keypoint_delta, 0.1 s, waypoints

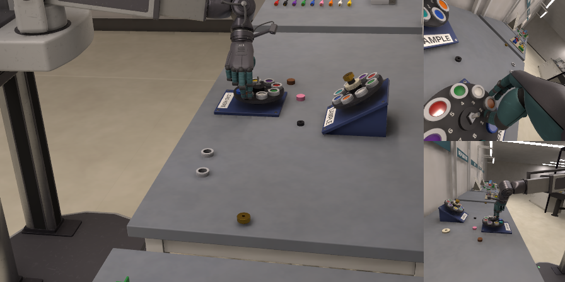R 48 769 1815, 0 100 0, -14 0 -99, 30, tips 15 23 122, 24 68 123, 6 68 123, -9 30 70, -18 31 62. Base. Camera 831, -3 45 89, 100 7 0

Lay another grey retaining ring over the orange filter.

R500500500501499505500499496t500498500i500502500m500503500r500500500l500500500 B500500500
